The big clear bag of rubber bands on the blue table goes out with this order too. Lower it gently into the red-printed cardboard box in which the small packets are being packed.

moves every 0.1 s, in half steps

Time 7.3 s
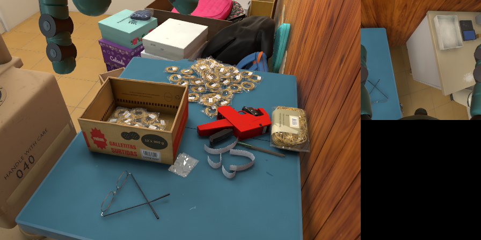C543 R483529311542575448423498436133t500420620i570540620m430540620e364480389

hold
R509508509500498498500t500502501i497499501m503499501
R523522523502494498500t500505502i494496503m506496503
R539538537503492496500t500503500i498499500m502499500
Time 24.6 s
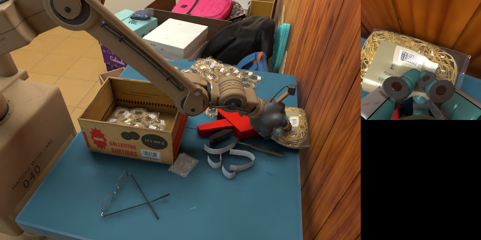C543 R572647396579561507477540411007t500490619i506503617m478513616e447552391

Rt500497499i499499498m509495502
R502498500t500487501i513508502m502499503
R502498500t500484500i520512502m499501500
Rt500479499i525514499m496502498
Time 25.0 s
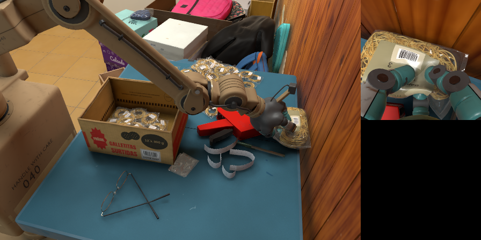C543 R572646396579562507477540411025t500479619i517510619m476514621e447551391

Rt500477497i524514495m493504498
Rt500475497i521512496m490506498
Rt500475497i514508498m486508498
Rt500474498i508505502m484509498
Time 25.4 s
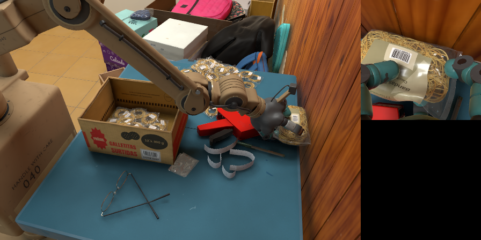C543 R572646396579561507477540411065t500455615i538522616m466520618e447552391

Rt500477499i505503503m482510497
Rt500494503i505503503m486508499
Rt500502505i505503502m494504502
Rt500506505m498501503
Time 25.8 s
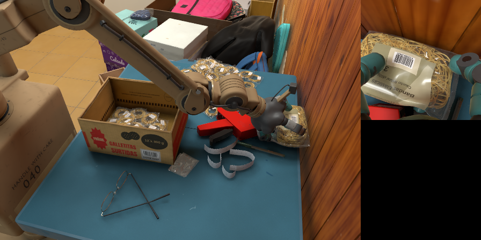C543 R572646396579561507477540411086t500443618i544526619m454527618e447552392

hold
Rt500503501m499500502
hold
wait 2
R506500499
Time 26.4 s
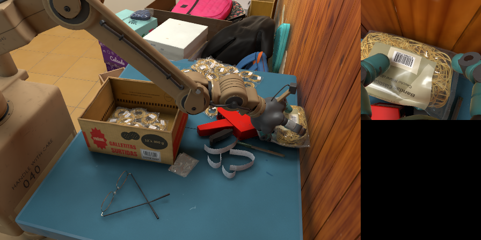C543 R572646396579562507477540411085t500447619i546526620m454527620e447552392

R512500500
R514502500
R512502500t500502500i499499500m501499499
Rt500505500i496498500m504498499
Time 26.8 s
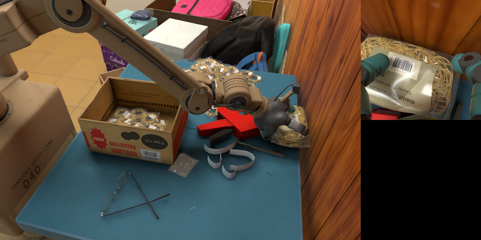C543 R575646396578562507477539411085t500447619i546526620m454527620e448553392

Rt500505500
R502502500t500505500i496497500m504497500
R502504500t500505500i496497500
R500504500t500505500i496497500m504498500
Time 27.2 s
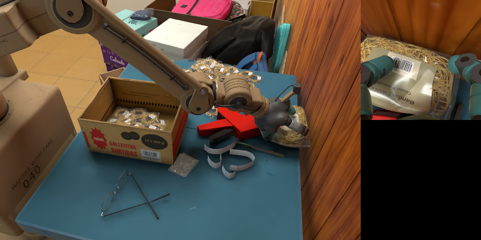C543 R575647396578562507477539411076t500453619i541524620m457525619e448554392

Rt500505500i495497500m504498500
R502504500t500505500i495497500m504498500
R502504500t500505500i495497500m504498500
Rt500505500i495497500m504498500
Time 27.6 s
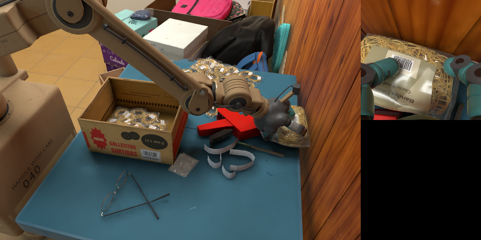C543 R575647396578562507477539411066t500459619i536521620m459524619e448554392

R502504500t500505500i495497500m499500500
Rt500505500i495497500
Rt500505500i495497500
Rt500505500i495497500
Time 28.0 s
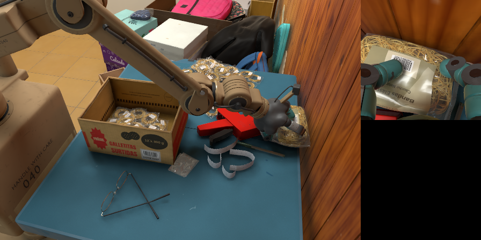C543 R575647396578562507477539411059t500464620i532519620m460523619e448554392

Rt500506500i494497499m499500500
Rt500506499i494496499
Rt500506499i494496499
Rt500506499i494497499
